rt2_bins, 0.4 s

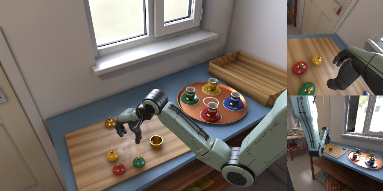R 543 244 860, 0 -1 -100, 94 35 -1, 61, tips 20 16 149, 31 96 150, 8 96 150, -13 48 79. Base. Camera -27 502 1543, 69 -41 -60, -54 -84 -4

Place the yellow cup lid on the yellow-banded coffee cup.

0 133 186 120 127 128 145 119 128 128 128 128 128 128 128 128 128 128 128 128 128 128 128
